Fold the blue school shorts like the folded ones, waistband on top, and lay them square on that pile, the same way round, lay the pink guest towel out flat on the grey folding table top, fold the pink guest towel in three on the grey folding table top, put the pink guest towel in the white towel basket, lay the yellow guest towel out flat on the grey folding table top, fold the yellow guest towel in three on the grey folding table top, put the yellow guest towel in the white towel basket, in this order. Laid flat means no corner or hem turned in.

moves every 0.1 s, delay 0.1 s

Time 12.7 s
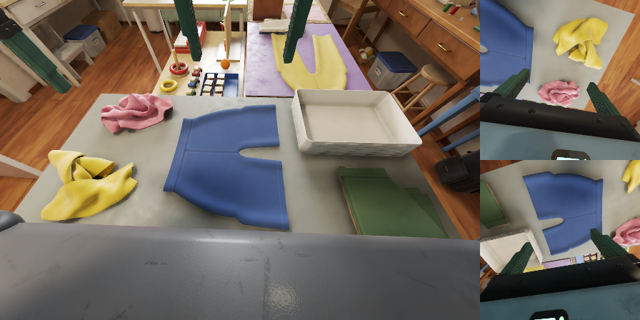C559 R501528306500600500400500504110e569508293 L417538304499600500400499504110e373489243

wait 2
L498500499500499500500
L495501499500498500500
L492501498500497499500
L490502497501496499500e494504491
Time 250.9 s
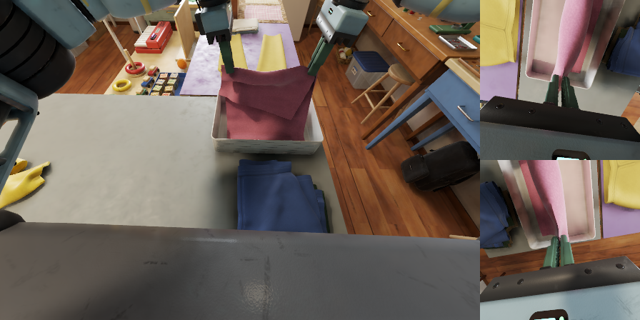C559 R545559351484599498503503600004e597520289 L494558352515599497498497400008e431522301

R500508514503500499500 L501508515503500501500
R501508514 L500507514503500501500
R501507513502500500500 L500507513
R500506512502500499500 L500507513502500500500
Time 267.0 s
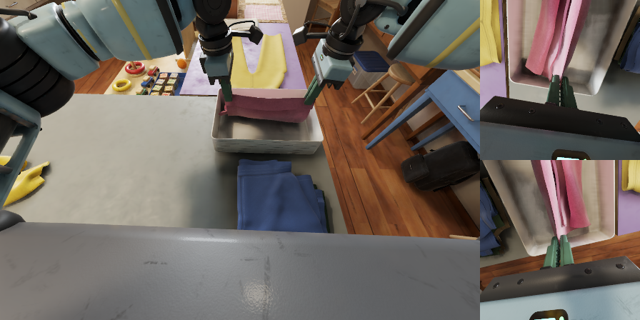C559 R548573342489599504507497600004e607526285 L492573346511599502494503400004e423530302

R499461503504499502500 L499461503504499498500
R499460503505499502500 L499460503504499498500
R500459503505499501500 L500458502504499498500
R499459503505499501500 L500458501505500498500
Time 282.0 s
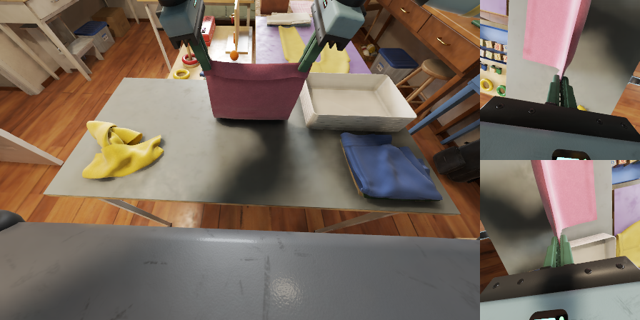C559 R536552344483597518504482598004e603516285 L481552346518597516496517402004e411498289

R500500504 L500500503 B497500500
L500500502 B498500500
L500500501
R501500500
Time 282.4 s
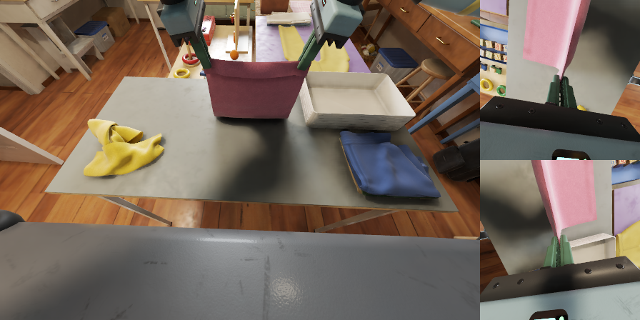C559 R536552345483597518504482598004e602516286 L481552347518597516496517402004e412499289

R501500501499500500500
hold
L500500500
hold
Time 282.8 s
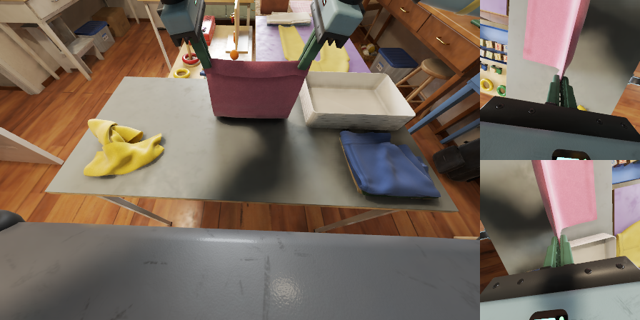C559 R536552345483597518504483598004e602516286 L481552347518597516496517402004e412499289

hold
hold
R500506495 L500506494
R499513489 L500513488
R500517485500500499500 L499517485
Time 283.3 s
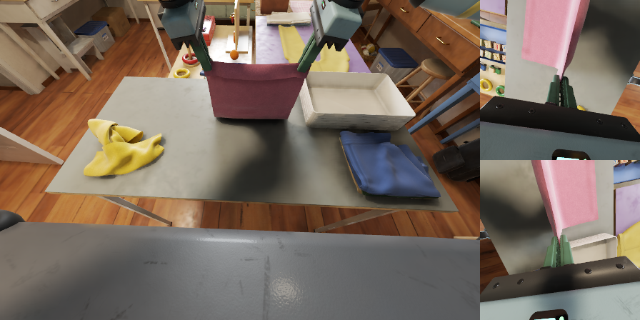C559 R536554344483597518504483598004e603517285 L481554346518597516496517402004e411499289

R499518483 L499518484499500501500
R499519482499500499500 L499519482
R499521481 L499521481
R499522480 L499522479
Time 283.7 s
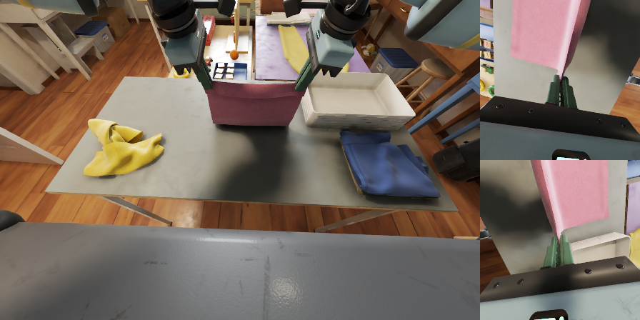C559 R536562337485597518504483598004e607520284 L481562339517597516496517402004e408500288

R499523479499500499500 L499523478499500501500e495499497
R499523478 L499523477
R499524477 L500523477
R499524476499500499500 L499524476499499501500
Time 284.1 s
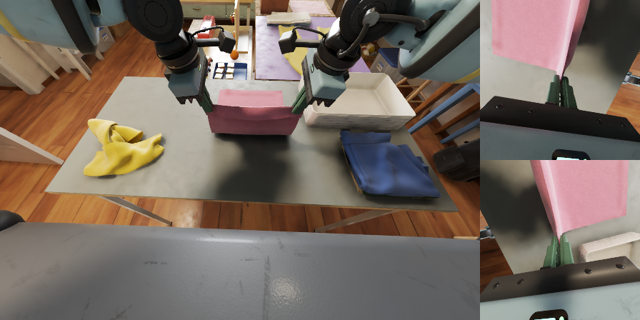C559 R535572327486597517504483598004e611524282 L480572329516597516496517402004e405500287

R499524475498500499500e505505497 L499524475498499502500
R499523473496500499500 L499523472496500501500
R499521472495500499500 L499522471495500501500
R499521472495500499500 L499521472495500501500
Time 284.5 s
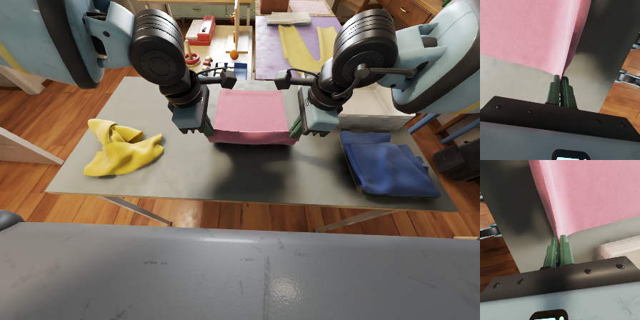C559 R535582316487598514504486599004e614527280 L480582318514598513496514401004e404502288

R499521473495500499500 L499521473494500502500e504501503
R499521476495500499500 L499521476494500502500e512490501
R499520481495500499500 L500520480495500501500e521480499
R500520487495500499500 L500519486496500501500e520485500
